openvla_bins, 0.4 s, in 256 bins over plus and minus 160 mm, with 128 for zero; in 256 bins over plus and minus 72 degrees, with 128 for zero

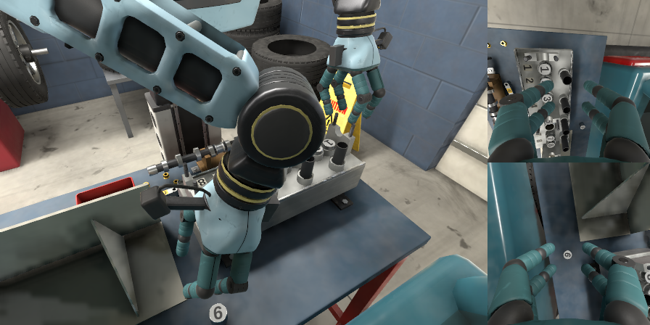R -53 130 339, -38 76 52, -32 -64 70, 38, tips 19 -27 131, 19 27 131, -19 27 131, -19 -28 131. L 202 -102 522, 11 85 51, 48 41 -78, 42, tips 19 29 131, 19 -29 131, -19 -30 131, -19 29 131. Base. Camera 509, 0 -75 -66

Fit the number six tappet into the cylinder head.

127 176 171 127 128 128 88 128 128 128 128 128 128 128 128 128 128 128 128 128 128 128 128 128 128 96 128 128 128 128 128 128 128 128 128 128 128 128 128 128 128
